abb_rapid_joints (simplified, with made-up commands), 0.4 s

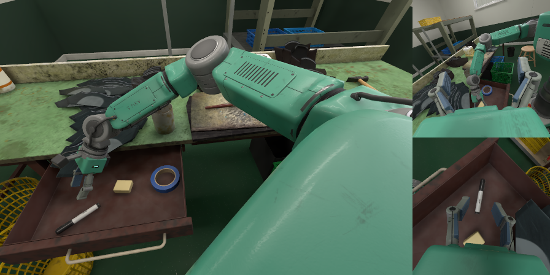R joints 89 17 63 77 133 32 -56, 567 13 134, 2 65 -76, 100 -3 0, 46. L joints 139 29 28 93 49 -72 63, 501 114 546, -19 -98 -7, -98 19 0, 116. Torso joints 240. Base. Camera 102 -57 625, 49 -51 -70, -72 -70 0
T_ROB_R: MoveAbsJ [89.5,17.1,62.5,77.2,133.0,31.9,-55.7], v10, fine, tool0;
T_ROB_R: g_MoveTo 46.4;
T_ROB_L: MoveAbsJ [138.8,29.4,27.6,93.2,49.2,-72.5,63.1], v10, fine, tool0;
T_ROB_L: g_MoveTo 116.0;
Set_torso [240.4];
Set_base [0.0,0.0,0.0];

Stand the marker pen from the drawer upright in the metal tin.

T_ROB_R: MoveAbsJ [87.0,16.0,62.8,74.8,132.3,31.4,-57.0], v60, fine, tool0;
Set_base [0.1,-0.1,0.0];
